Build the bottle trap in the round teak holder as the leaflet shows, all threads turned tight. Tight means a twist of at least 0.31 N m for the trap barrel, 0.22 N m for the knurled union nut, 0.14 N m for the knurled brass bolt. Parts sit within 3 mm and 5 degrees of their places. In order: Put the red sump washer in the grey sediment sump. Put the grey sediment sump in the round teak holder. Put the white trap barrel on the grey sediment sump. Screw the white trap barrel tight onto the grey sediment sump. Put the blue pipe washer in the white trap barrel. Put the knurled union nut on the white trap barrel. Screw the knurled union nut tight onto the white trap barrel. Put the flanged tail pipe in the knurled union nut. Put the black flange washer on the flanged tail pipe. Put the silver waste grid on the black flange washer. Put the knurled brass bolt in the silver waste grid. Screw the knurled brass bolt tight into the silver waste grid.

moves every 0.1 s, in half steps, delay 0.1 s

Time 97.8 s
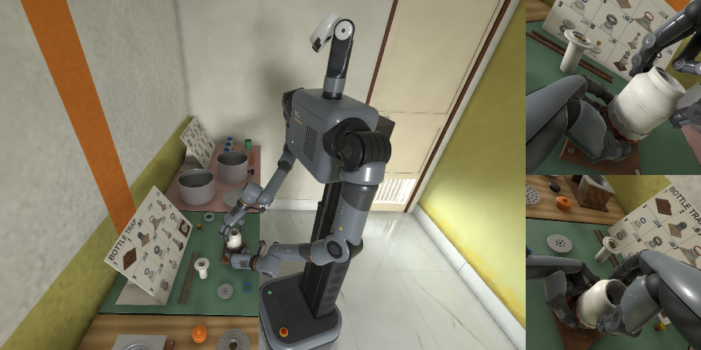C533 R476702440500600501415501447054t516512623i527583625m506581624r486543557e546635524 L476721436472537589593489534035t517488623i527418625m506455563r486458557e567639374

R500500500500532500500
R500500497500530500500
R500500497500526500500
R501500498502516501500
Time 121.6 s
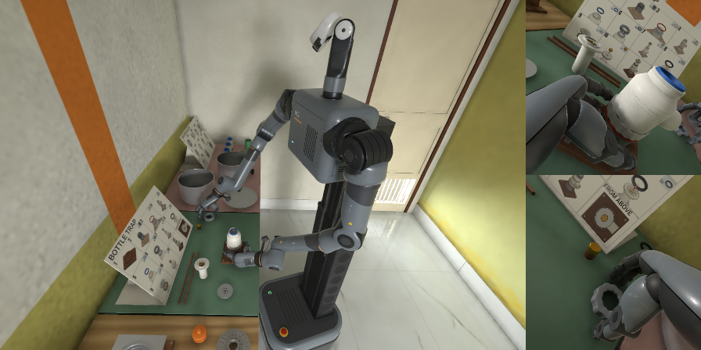C533 R435728497499600500404499471074t517502624i528592625m506592625r487540567e511619541 L476721437457537582586490550058t517505623i528403625m506456575r487460567e576640387

Rt500508500i499492500m500492500 Lt500491500i499508500
Rt500511500i499489500m500488500 Lt500487500i499511500
Rt500511500i499489500m500488500 Lt500488500i499511500
Rt500510500i499489500m500488500 Lt500488500i499511500
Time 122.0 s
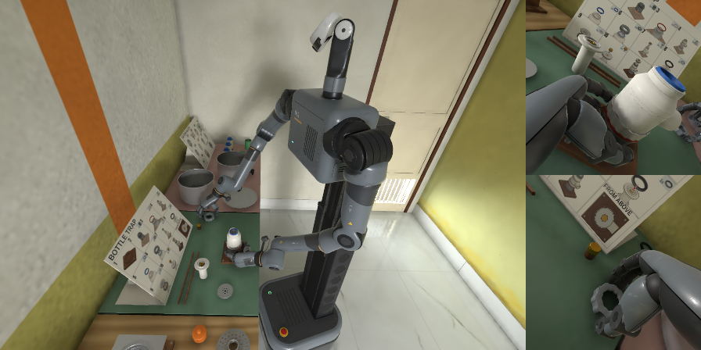C533 R435728497499600500404499471057t517510624i527583625m506583625r487540567e511619541 L476721437457537582586490550043t517494624i527413625m506456575r487460567e577640387

Rt500510500i500495500m500495500 Lt500490500i499511500
Rt500504500i500498500m500498499 Lt500493500i499506500r500500499
Rt501517498i500494499m500493498r500500497 Lt501481498i498518498m500500497r500500497
Rt502528494i499487498m500487496 Lt503469495i498529494
Rt503531493i499485497m500485495r500500497 Lt503469494i498529493m500500497r500500497
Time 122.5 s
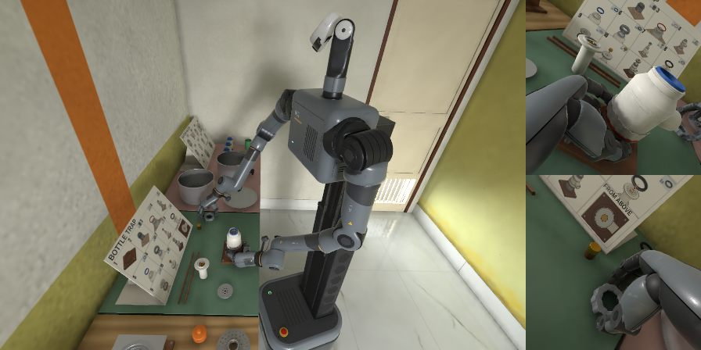C533 R435728497499600500404499471050t517513624i526579625m506578625r487540566e511619541 L476721437457537582586490550036t516489624i527418625m506456574r487460566e577640387

R500496497t503532492i499482497m500481495r500500497 Lt503467493i497531492m500500497r500500497
R500480497500494500500r500500497 Lm500500497r500500497
R501462498500484500500m500482495r500500497 Lm500500497r500500497
R508450493498462499500r500500497 L501500498500498500500m500500497r500500497
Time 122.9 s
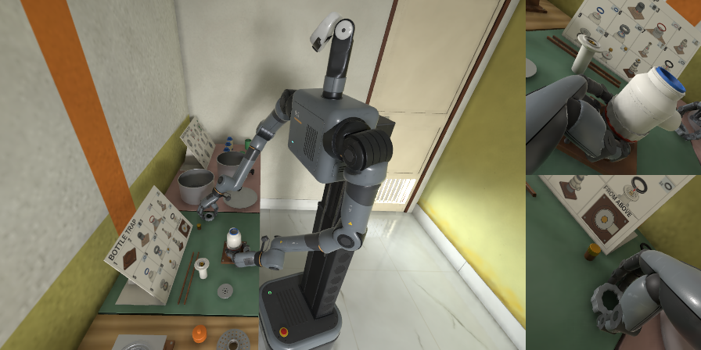C533 R435726497499600500405499469047t517514624i526578625m506577625r487540562e510617543 L476721437457537582586489550034t516488624i527418625m506456570r487460562e577640387

R516442482498440499500
R523438470500424500500r500501497 L500500500500500500500t504468493m500500497r500499498
R530436460500416500500
R535440454498412499500
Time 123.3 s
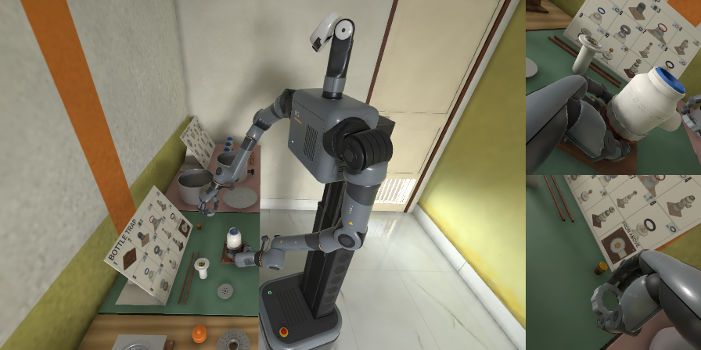C533 R438714493499600500425499434047t517514624i526578625m506577625r487541559e505605550 L476721437456537582586489550034t515488624i527418625m506456566r487460559e577640388

R537442448500410497500r500501499e455456496 Lt505468493m500499498r500499499
R539446447500410497500e455466486
R541448446500410497500
R540450443498410499500 Lr500499499
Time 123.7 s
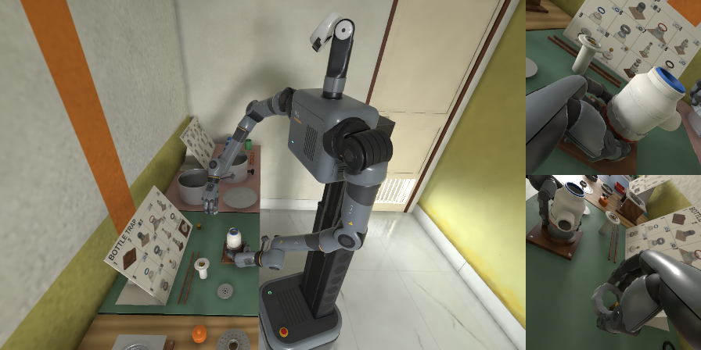C533 R446702482499600499481499402047t517514624i526578625m506577625r487542557e496595550 L476721437456537582586489550034t516488624i527418625m506455564r487458557e577640388

R541454441500410497500
R543456440500410497500
R541458438501410498500
R543462440501410498500
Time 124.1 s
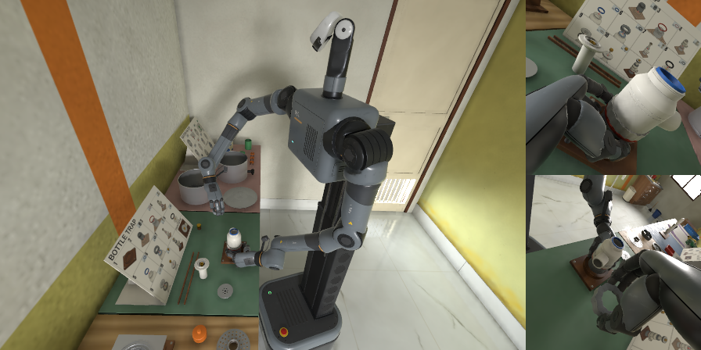C533 R455691469499600498546499411047t517514624i526578625m506577625r487542557e485592543 L476721437456537582586489550035t516488624i527418625m506455564r486457557e577640388

R541464438501410498500
R542466437501410498500
R541472438501412498500
R541478438501410498500
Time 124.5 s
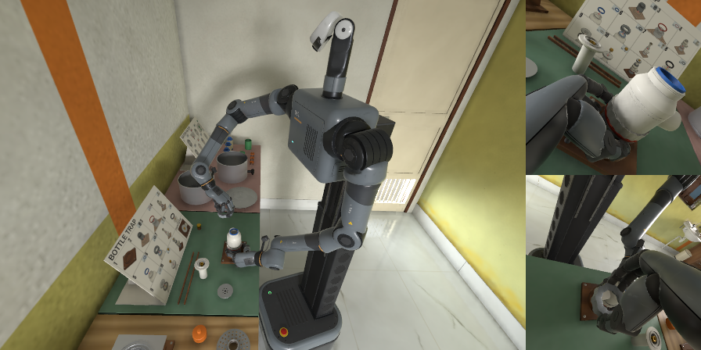C533 R464684456500600498591500458047t517514624i526578625m506577625r487542557e474591529 L476721437456537582586489550035t516488624i527418625m506455564r486457557e577640388

R539484442500412500500
R535492446500418500500
R530500453501424498500
R526514462501438498500
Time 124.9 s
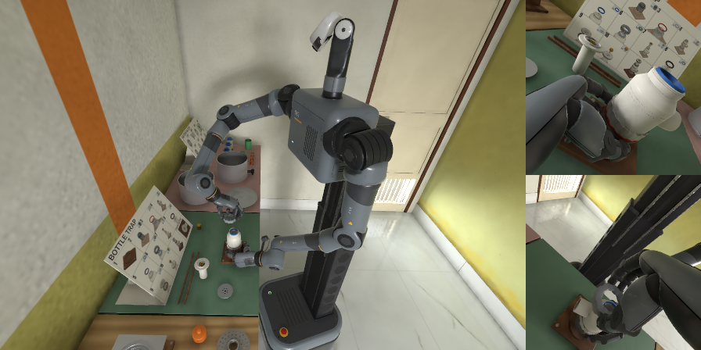C533 R472681444501600498598500521047t517514624i526578625m506577625r487542557e466592509 L476721437456537582586489550035t516488624i527418625m506455564r486457557e577640388

R519528472500454500500
R511536486499476502500
R505536494
R501522498500500500500
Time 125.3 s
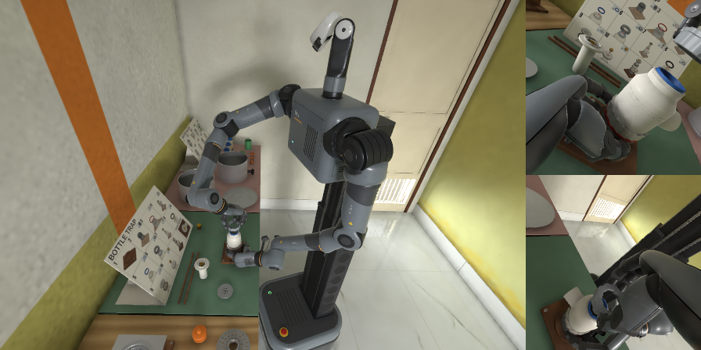C533 R477686438501600499584500554047t517514624i526578625m506577625r487542557e466595495 L476721437456537582586489550035t516488624i527418625m506455564r486457557e577640388

hold
R500500500
Lt506468493
hold
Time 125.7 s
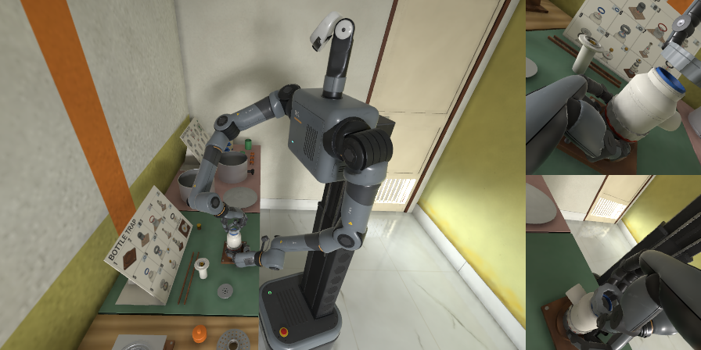C533 R477689438501600499584499554047t517514624i526578625m506577625r487542557e467596493 L476721437456537582586489550035t516488624i527418625m506455564r486457557e577640388

R500504500
R503508500497500500500 L500500500
R503510500
R502510501498500499500
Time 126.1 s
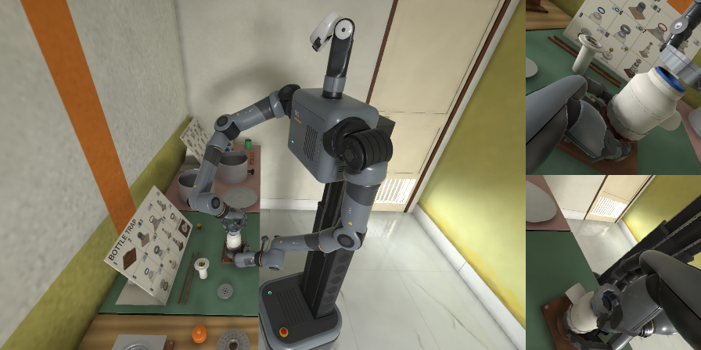C533 R477690437501600498584500554047t517514624i526578625m506577625r487542557e467597494 L476721437456537582586489550035t517488624i527418625m506455564r486457557e577640388

R500510500
R500510500
R500510500
R502510501
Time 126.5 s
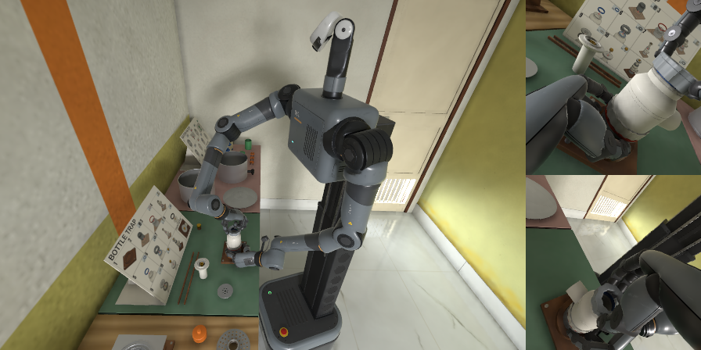C533 R477692437502600497584500554047t517514624i526578625m506577625r487542557e467598493 L476721437456537582586489550035t517488624i527418625m506455564r486457557e576640388

R502510501
R500500500
R500498500
hold
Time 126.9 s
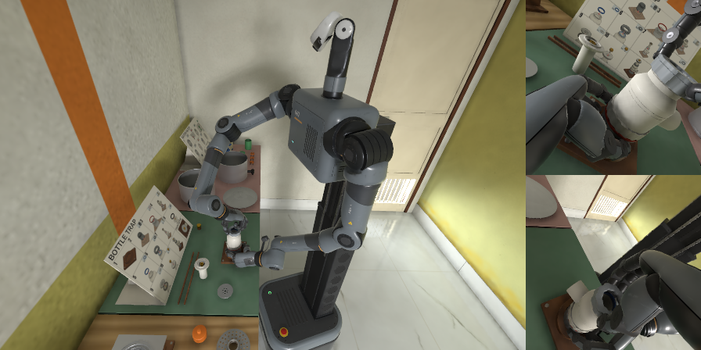C533 R477692437501600497584500554047t517514624i526578625m506577625r487542557e468598493 L476721437456537582586489550035t517488624i527418625m506455564r486457557e576640388

hold
hold
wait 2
R502504501498502499500
R502506501
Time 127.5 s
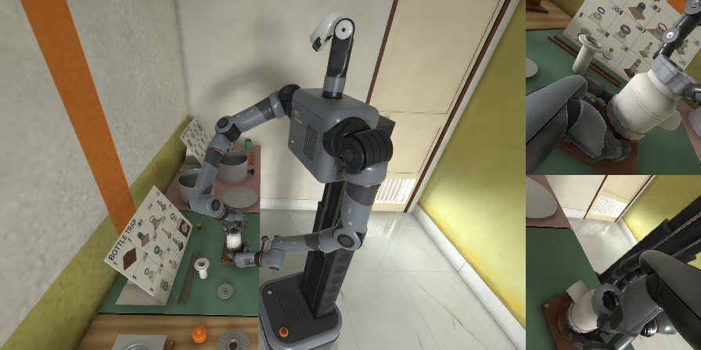C533 R477693437502600497584500554047t517514624i526578625m506577625r487542557e468598493 L476721437456537582586489550035t517488624i527418625m506455564r486457557e576640388

R502508501
R500500500
hold
hold
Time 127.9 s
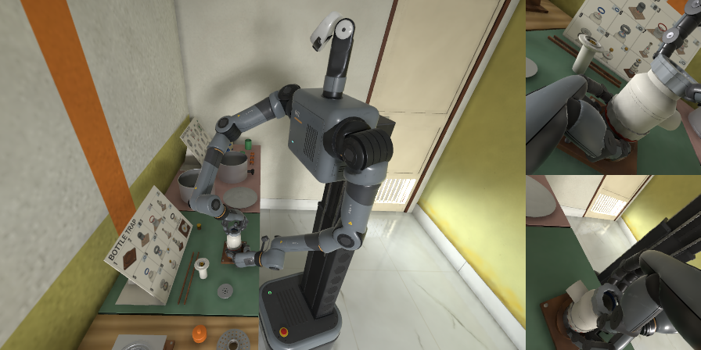C533 R477693437502600496585500553047t517514624i526578625m506577625r487542557e468599494 L476721437456537582586489550035t517488624i527418625m506455564r486457557e576640388

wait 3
R500502500
R500504500
R500508500
R500510500
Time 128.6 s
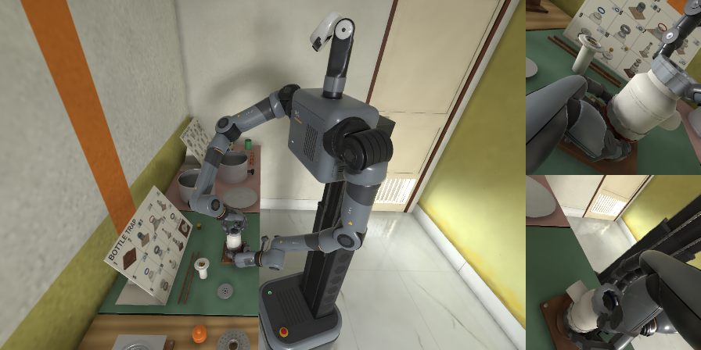C533 R477693437502600497585500553047t517514624i526578625m506577625r487542557e468599493 L476721437456537582586489550035t517488624i527418625m506455564r486457557e576640388

R500498500
hold
hold
hold
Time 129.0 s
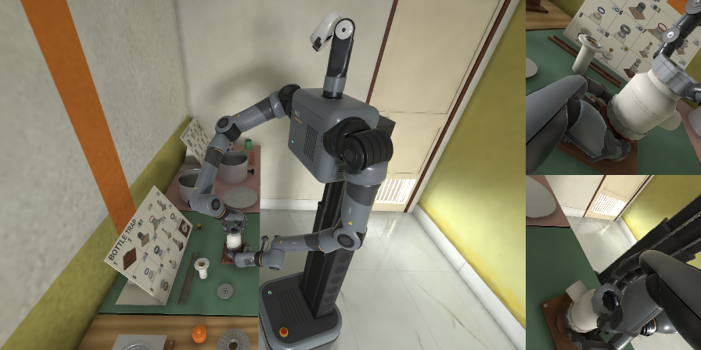C533 R477693437502600496585500553047t517514624i526578625m506577625r487542557e468599494 L476721437456537582586489550035t517488624i527418625m506455564r486457557e576640388

hold
hold
R500502500
R500504500500498500500
R500508500
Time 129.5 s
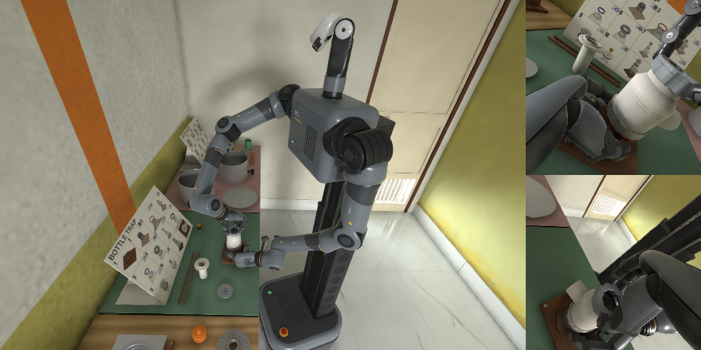C533 R477693437502600497585500553047t517514624i526578625m506577625r487542557e468599493 L476721437456537582586489550035t517488624i527418625m506455564r486457557e576640388

R500510500
R500498500
hold
hold
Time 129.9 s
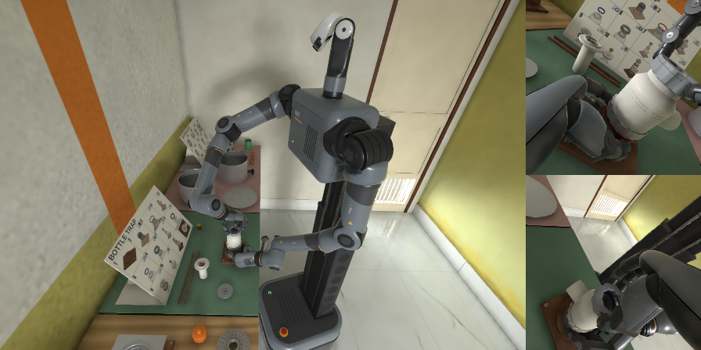C533 R477692437502600496584501554047t517514624i526578625m506577625r487542557e468599493 L476721437456537582586489550034t517488624i527418625m506455564r486457557e576640388

hold
hold
hold
R502496501
R500492500
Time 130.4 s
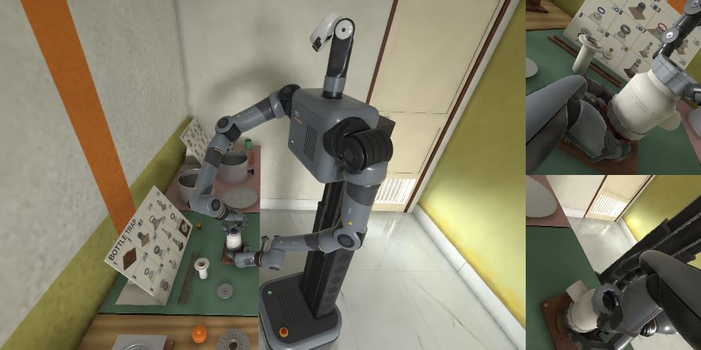C533 R477693437502600497584500554047t517514624i526578625m506577625r487542557e468599493 L476721437456537582586489550034t517488624i527418625m506455564r486457557e576640388

hold
R500498500
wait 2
R499502502503500500500
R496504499508500503500
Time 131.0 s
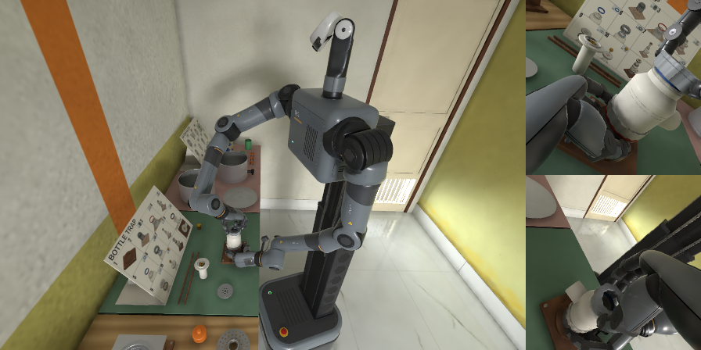C533 R477692437502600497584500554047t517514624i526578625m506577625r487542557e467598494 L476721437456537582586489550034t517488624i527418625m506455564r486457557e576640388

R494508498511500506500
R498510499
R500510500
hold
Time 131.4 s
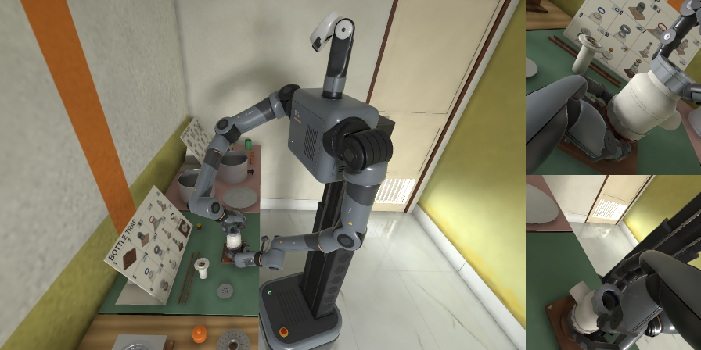C533 R476693437500600502584499554047t517514624i526578625m506577625r487542557e468599490 L476721437456537582586489550035t517488624i527418625m506455564r486457557e576640388

R500500500
R500500500
hold
hold
hold
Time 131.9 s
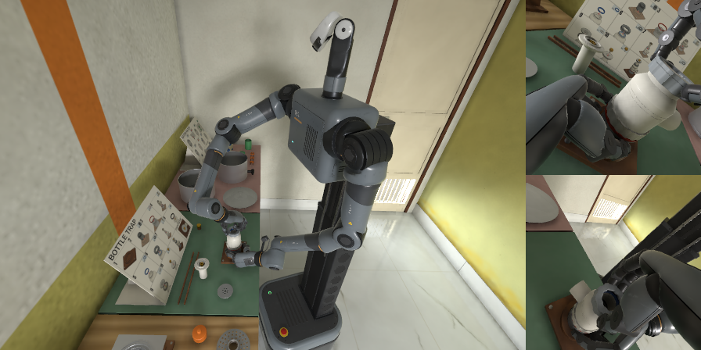C533 R476693437500600502584499554047t517514624i526578625m506577625r487542557e468599490 L476721437456537582586489550035t517488624i527418625m506455564r486457557e576640388

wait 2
R502500501e495488494
Re488472483
Re485462474
Re486460472 L500500500
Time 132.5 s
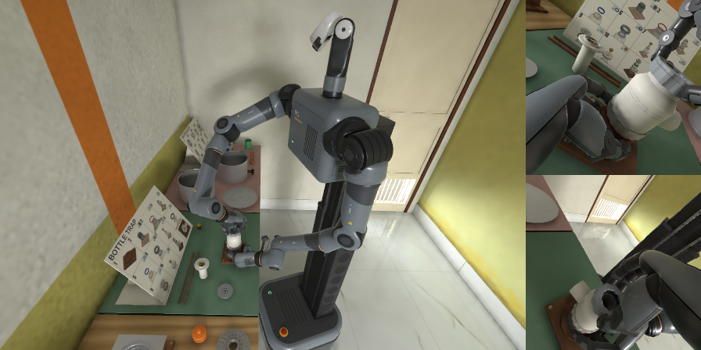C533 R477693437500600502584499554047t517514624i526578625m506577625r487542557e467596488 L476721437456537582586489550035t516488624i527418625m506455564r486457557e576640388

R499500502e488460469
Re491462468
R499500502500508500500e492468477
R499500502500536500500e493484510
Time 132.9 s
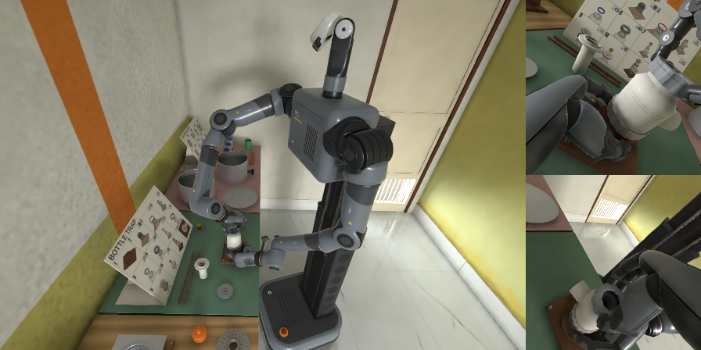C533 R477694437500600502584499554047t517514624i526578625m506577625r487542557e464587482 L476721437456537582586489550035t517488624i527418625m506455564r486457557e576640388

R499500502500564500500
R499500502498586499500
R499500502498600499500
R499500504500606500500
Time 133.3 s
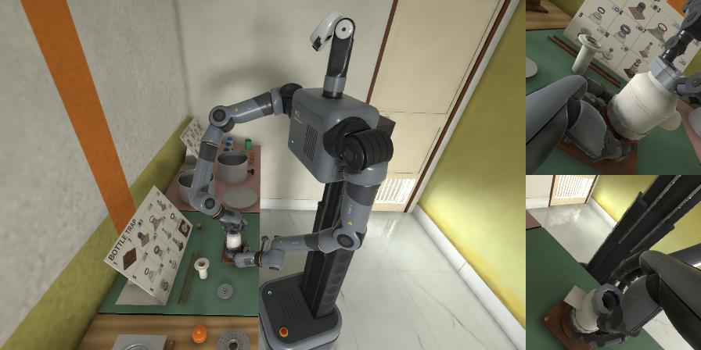C533 R477693437501600502599499514047t516514624i526578625m506577625r487542557e463586490 L476721437456537582586489550035t517488624i527418625m506455564r486457557e576640388

R500500503500610500500
R499500502498608499500
R499500502498606499500
R500500503500606500500
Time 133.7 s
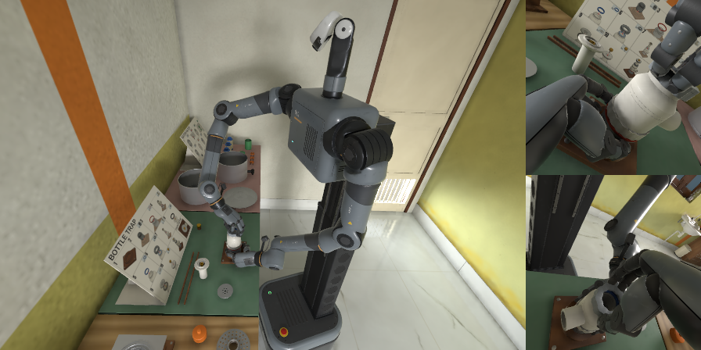C533 R476693438503600501579498439047t516514624i526578625m506577625r487542557e465586511 L476721437457537582586489550035t517488624i527418625m506455564r486457557e576640388

R500500503500608500500
R499500502499610502500t505533492r500501500
R499502502499606502500e523506542
R499502504499606502500
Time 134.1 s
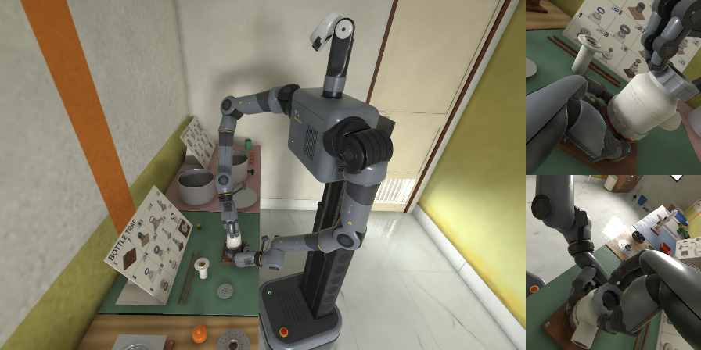C533 R476693438503600499512498401047t517514624i526578625m506577625r486542557e470585526 L476721437457537582586489550035t517488624i527418625m506455564r486457557e576640388

R501502506502606501500
R501504506502608501500e527554508
R502504504502608501500
R502504501502608501500e530580477
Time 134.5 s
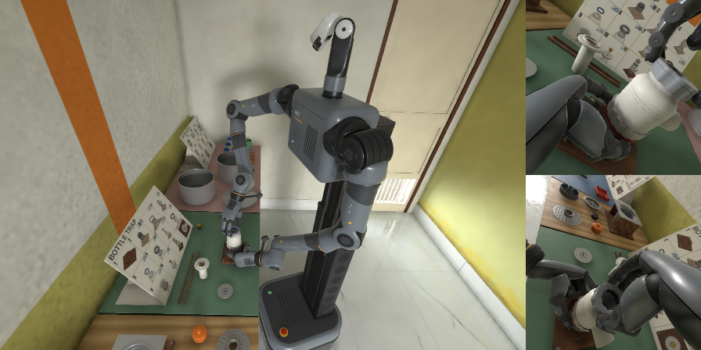C533 R475693439502600496437498422047t518514624i526578625m506577624r486543557e475592530 L476721437456537582586489550035t517488624i527418625m506455564r486457557e576640388

R502506501502608501500t502533492m500484496
R503504500502608501500e540590453
R502504501504606501500
R500506500504598501500e547578443
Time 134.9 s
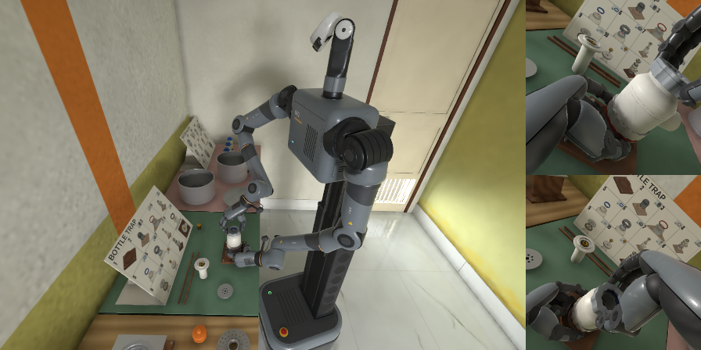C533 R476693439500600496400499491047t518514624i526578625m506577624r486543557e482609524 L476721437456537582586489550035t517488624i527418625m506455564r486457557e576640388

R502504501502582501500
R502504501502548501500
hold
hold
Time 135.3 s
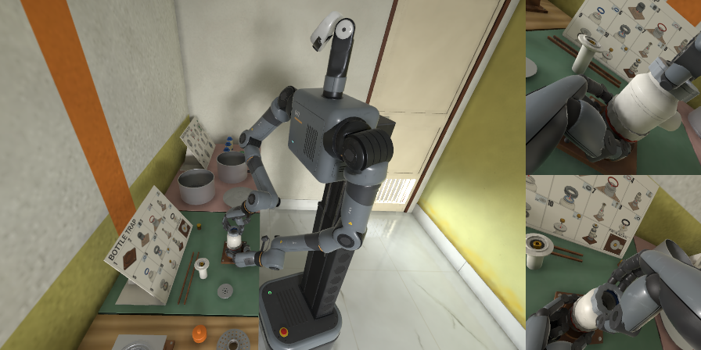C533 R476694439498600498411499546047t518514624i526578625m506577625r486543557e491622515 L476721437456537582586489550035t516488624i527418625m506455564r486457557e576640388

R500500500t501532492i499483497
hold
Lt507467493
hold
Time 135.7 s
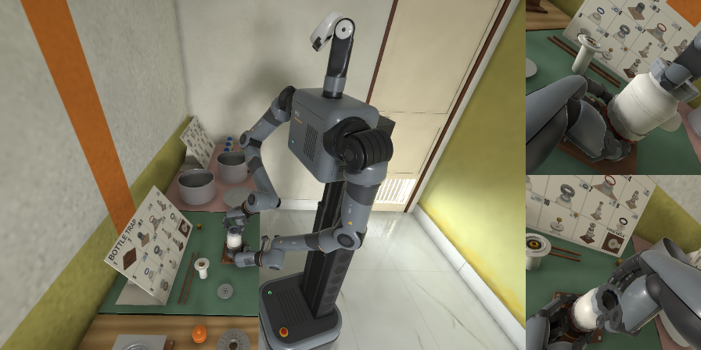C533 R476693439498600499412499547047t518514624i526578625m506577625r486543557e491622514 L476721437456537582586490550035t516488624i527418625m506455564r486457557e576640388

hold
R500500500
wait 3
R499504502500498500500t501523496i499488498m500488497
R498506503500496500500t500507500i500496500m500496500
R498504503501494498500t500499500i500501500m500501500
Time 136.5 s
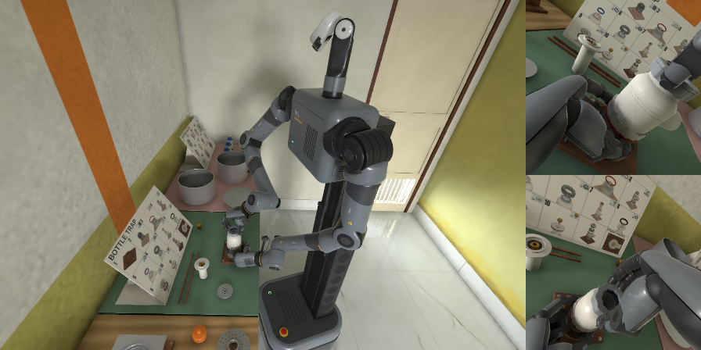C533 R476693439498600498411499546048t517514624i526578625m506577625r486543557e491622514 L476721437456537582586490550035t517488624i527418625m506455564r486457557e576640388

R500504500501490498500t500499500i500502500m500502500
R500502500501466498500t500499500i500502500m500502500
R498500499501438498500t500499500i500502500m500502500e464456531
R497498498501416498500t499495500i501505500m500506500r500499502
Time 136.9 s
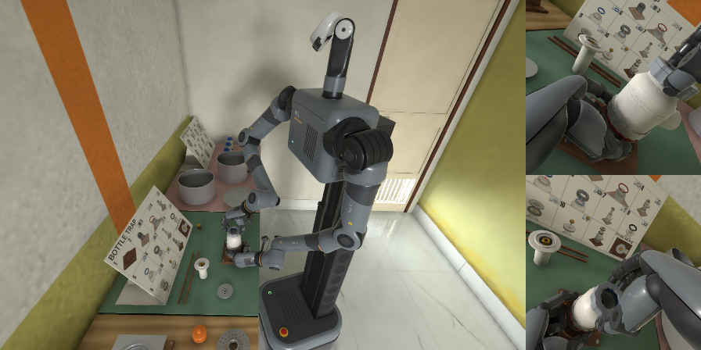C533 R476694439499600499404499528053t518511624i527581625m506579625r486543557e489620516 L476721437456537582586489550035t518488624i527418625m506455564r486457557e576640388

R498498499501402498500t499494500i501508500m500507500r500499505e454424545
R500498500500396500500t499496500i500505500r500499505
R500498500498396499500t500499500i500501500r500499505e463414540
R500498500498394499500r500499505 Lt504467493
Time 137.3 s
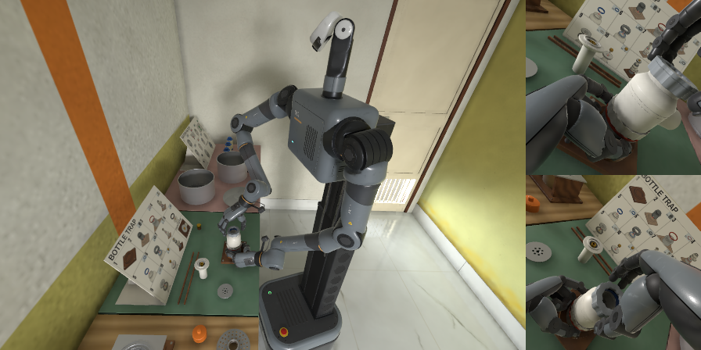C533 R476694438499600500409499458064t517506624i527587625m506586625r487542562e480605525 L476721437456537582586489550035t518488624i527418625m506455564r486457557e576640388

R499498502498394499500r500499504e468422516
R499498502500394497500r500499503
R499496502500394497500
R500498500500394497500
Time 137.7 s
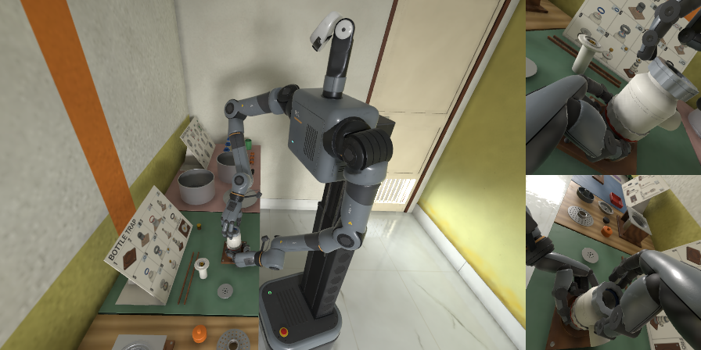C533 R476694438499600500467500406064t517506624i527586625m506586625r487540566e473589529 L476721437456537582586489550035t516488624i527418625m506455564r486457557e576640388

R500498500500392497500
R498498499500392497500
R498498499500394497500
R498498499501394498500
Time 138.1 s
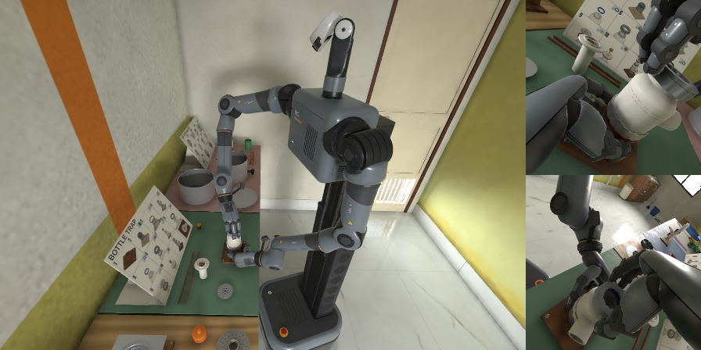C533 R476694438499600499544499410064t517506624i527586625m506586625r487540567e467583521 L476721437456537582586489550035t516488624i527418625m506455564r486457557e576640388

R498496499501394498500
R498496499501394498500
R500498497501394498500
R500498497501392498500
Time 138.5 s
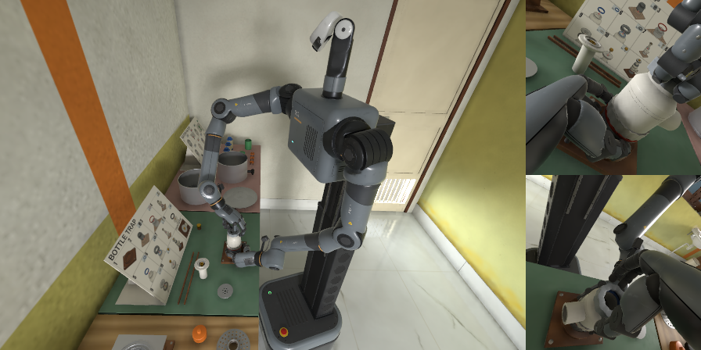C533 R476694438500600499595499468064t517506624i527586625m506586625r487540567e462583505 L476721437456537582586489550035t517488624i527418625m506455564r486457557e576640388

R500498497502396501500
R498498496502404501500
R498498499502416501500
R498498499503450500500
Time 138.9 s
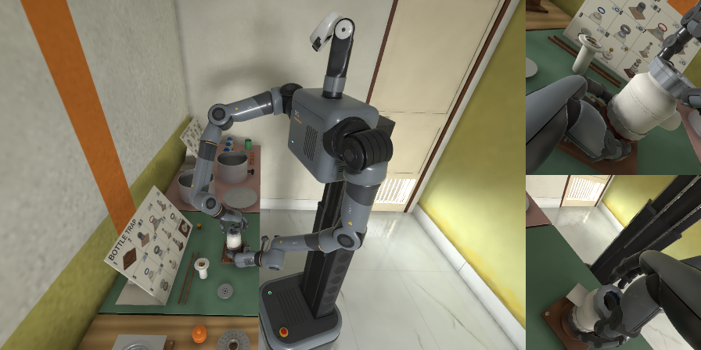C533 R476694438501600499592500540064t517506624i527586625m506586625r487540567e462583485 L476721437456537582586489550035t517488624i527418625m506455564r486457557e576640388

R500500497503482500500
R500500500500496500500
hold
hold
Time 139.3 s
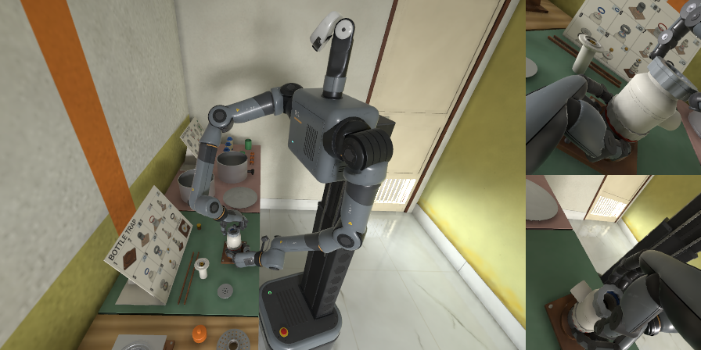C533 R476694438501600499585500553064t517506624i527586625m506586625r487540567e463583479 L476721437456537582586489550035t517488624i527418625m506455564r486457557e576640388

R501500498500504500500t500502500i500498500m500497500
R501500498500506500500t500508500i499493500m500491500
R500500500500506500500t500511500i499489500m500488500
R502500501500510500500t500511500i499489500m500489500
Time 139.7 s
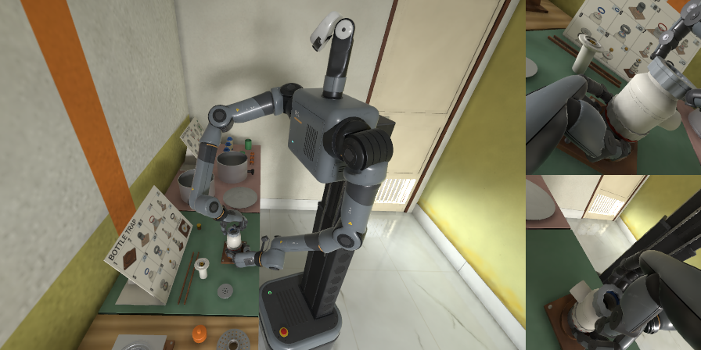C533 R476694438501600499586500551055t517511624i527582625m506581625r487540567e463583480 L476721437456537582586489550035t517488624i527418625m506455564r486457557e576640388

R502500501500534500500t500499500i500501500m500499500
R502500501500562500500t501511499i500498499m500494498r500500499
R502500501500584500500t502524496i499492498m500489496r500500497
R503500502500598500500t503532493i499486497m500484495
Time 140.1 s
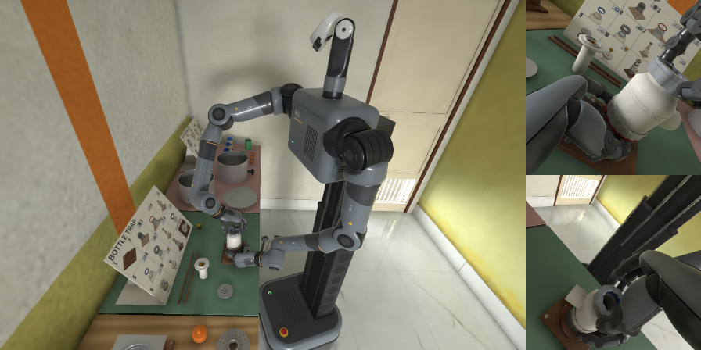C533 R477693438501600500598499521050t517513624i526578625m506579625r487540566e462583486 L476721437456537582586489550035t517488624i527418625m506455564r486457557e576640388

R503500502498606499500i499487498r500500497
R504500501497606500500t503533492i499484497m500482495r500500497
R506498499497606500500t503532492r500500497
R504498498498606499500r500500497
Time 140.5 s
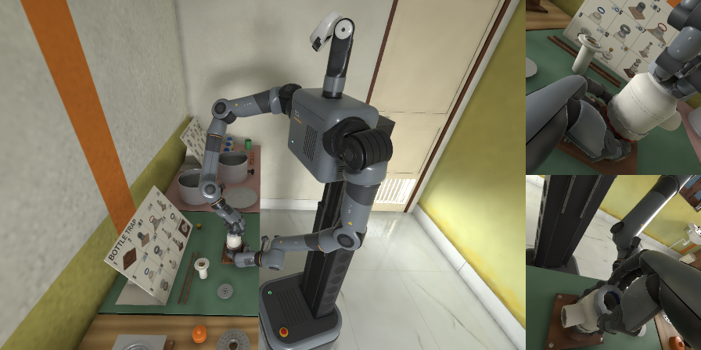C533 R477693438500600499584499446047t517514624i526577624m506579625r487540562e463584506 L476721437457537582586489550035t516488624i527418625m506455564r486457557e576640387

R502500497498604499500r500500497
R502500497500604500500
R502498497499606502500r500501498
R502500497497604500500
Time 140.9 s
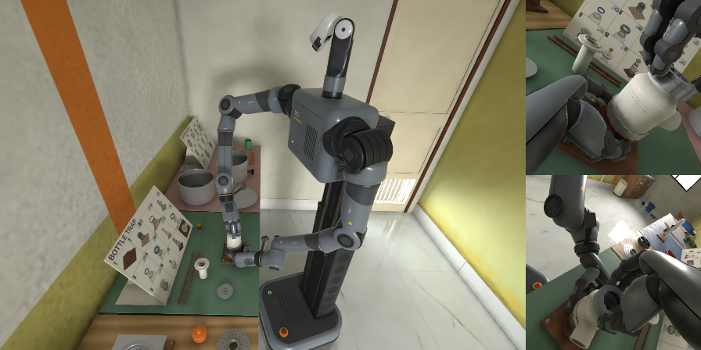C533 R477693438500600499521499402047t516514624i526577624m506579625r487540559e468584522 L476721437457537582586489550035t516488624i527418625m506455564r486457557e576640387

R502500501499606502500
R500502503502606501500r500501499
R500504500502606501500
R501504498502606501500e533574490
